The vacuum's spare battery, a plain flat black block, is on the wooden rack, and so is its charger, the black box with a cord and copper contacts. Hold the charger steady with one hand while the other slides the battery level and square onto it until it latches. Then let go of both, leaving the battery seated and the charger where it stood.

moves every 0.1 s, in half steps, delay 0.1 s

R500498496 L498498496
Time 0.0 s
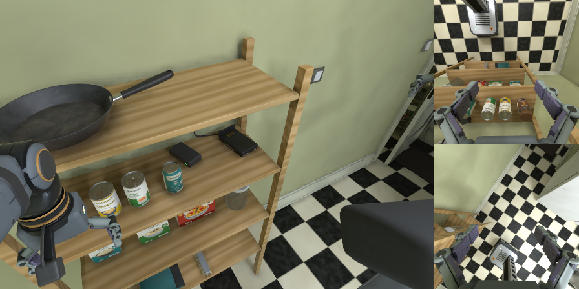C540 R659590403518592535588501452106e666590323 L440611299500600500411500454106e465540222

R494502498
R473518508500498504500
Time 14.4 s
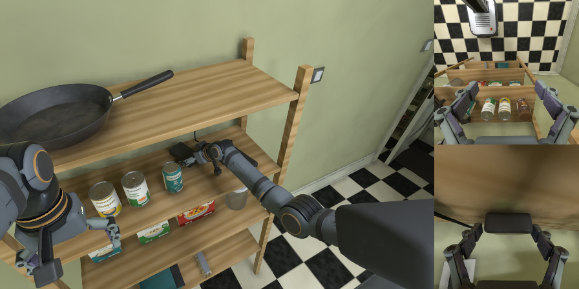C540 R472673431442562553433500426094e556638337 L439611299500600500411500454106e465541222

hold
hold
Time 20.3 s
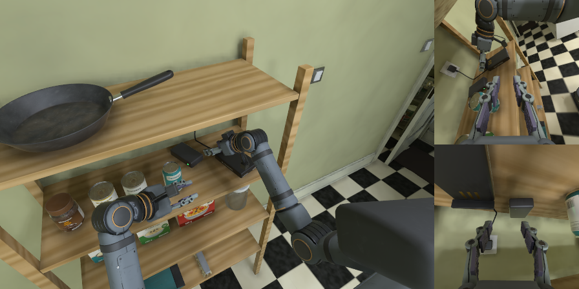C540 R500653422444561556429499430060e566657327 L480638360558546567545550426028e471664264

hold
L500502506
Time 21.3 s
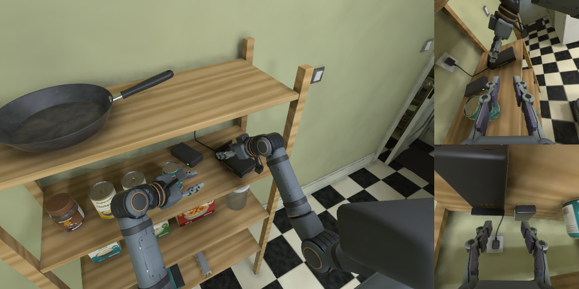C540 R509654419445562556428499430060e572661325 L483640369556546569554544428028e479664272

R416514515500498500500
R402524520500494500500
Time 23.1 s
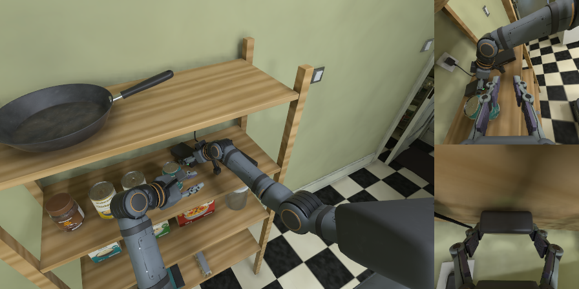C540 R471673432441562552434500425080e556636338 L482640369556546569554544428028e479664272

R502496496
hold
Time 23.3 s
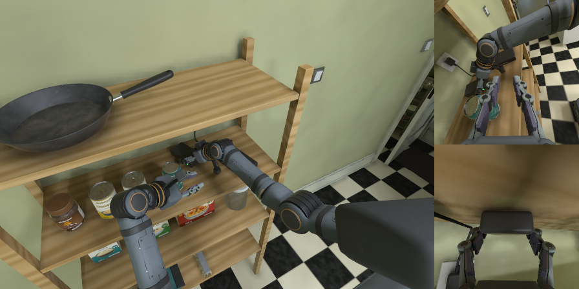C540 R471673432441562552434500425074e556636338 L483640369556546569554544428028e479664272

hold
hold
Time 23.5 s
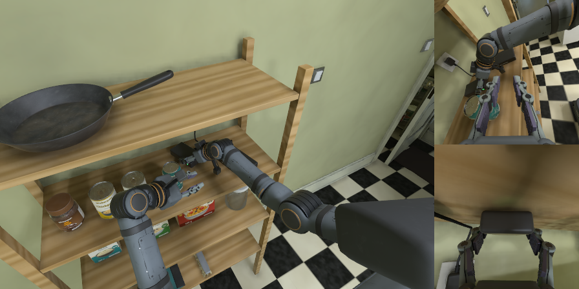C540 R471673432441562552434500425073e556636338 L482640369556546569554544428028e479664272

hold
hold
R502494494
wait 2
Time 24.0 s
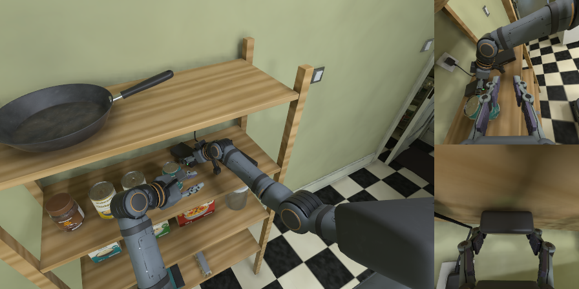C540 R471673432441562552434500425073e556636338 L483640369556546569554544428028e479664272

hold
R506476495
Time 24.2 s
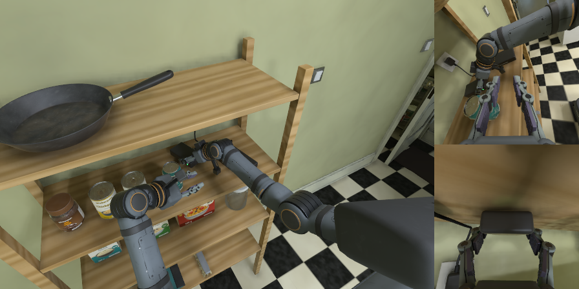C540 R471673432441562552434500425073e556636338 L482640369556546569554543428028e479664272

R511454493
R523428490502502502500
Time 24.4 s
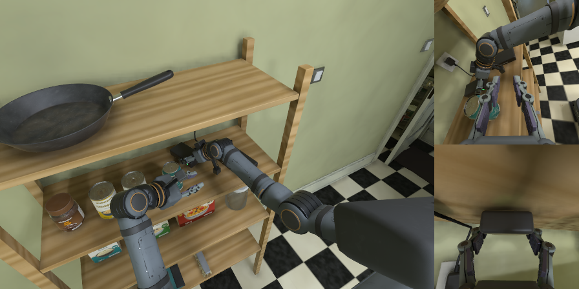C540 R471671432441562552434500425073e556636338 L482640369556546569554543428028e479664272

R541414483502504502500
R570414474500506502500
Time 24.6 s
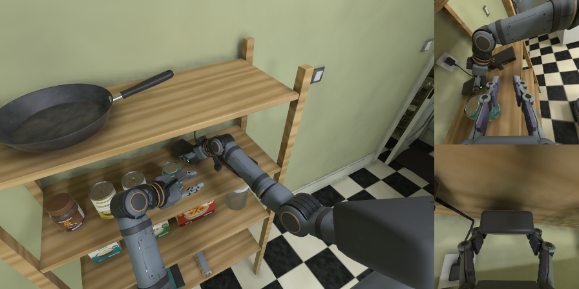C540 R472666431441562552434500425073e556638337 L482640369556546569554543428028e479664272

R599424466500508500500
R622444462500508500500
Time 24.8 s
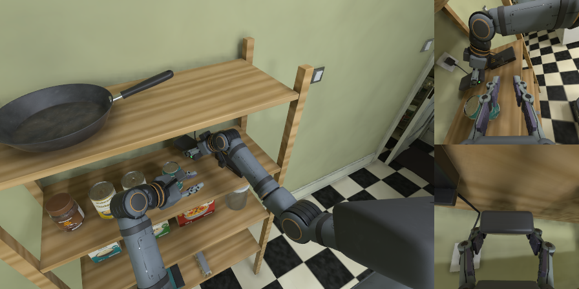C540 R478659429442562553432500426073e557642335 L482640369556546569554543428028e479664272

R632466459500508500500 L504498502500498500500
R636486457500508500500 L510504527496492496500
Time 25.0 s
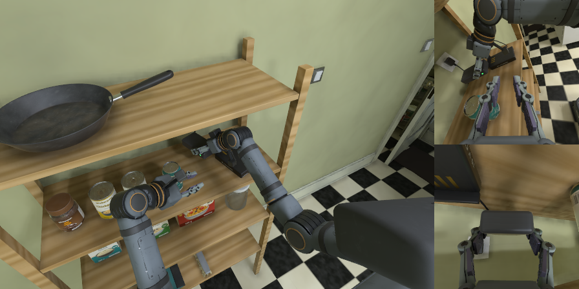C540 R488654426443562554431500428073e560648331 L482640369556546569554543428028e479664272

R636500457500508500500 L515512557491486489500
R636514457500506500500 L523522590485478485500
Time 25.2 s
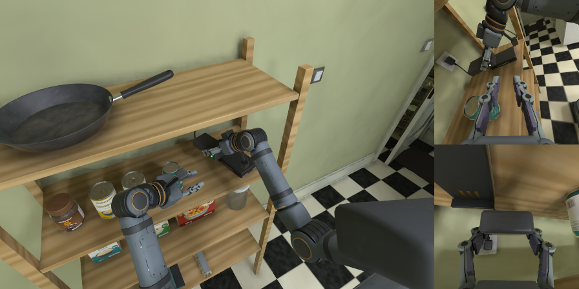C540 R499653422445562556429500430073e565655328 L483641371555546570556542428028e480664273

R634522459500506500500 L529528613482470480500
R626530460500506500500 L534530625478466480500
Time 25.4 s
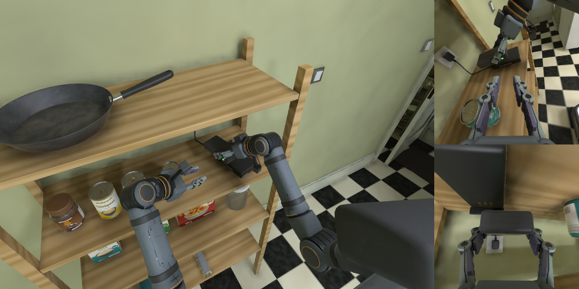C540 R508654419445562557428499431073e572661325 L484642377554546570560538429028e484663277

R613534463500506500500 L536530629478464480500
R593532467 L536530629475464482500
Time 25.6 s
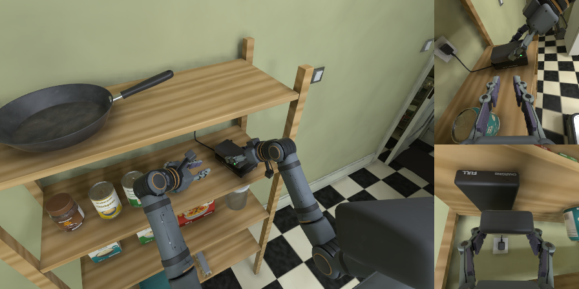C540 R521657416447562558426499432073e580666322 L487646390549548572570527434028e490660284

R572528474500504498500 L532530627475464484500
R544516481 L528534623475464484500
